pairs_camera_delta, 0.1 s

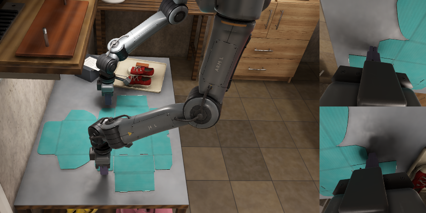R -236 -21 1426, -8 75 66, -9 -66 74, 0. L -203 235 1138, -8 75 66, -9 -66 74, 0. Base. Camera 964, 8 -75 -66

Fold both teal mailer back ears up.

R: position x=+0 y=+6 z=+7 | L: position x=-1 y=+6 z=+5 rotation rx=-0.1 ry=-0.1 rz=+0.0 grip=+5 | base forward=+0 left=+0 turn_left=+0.0
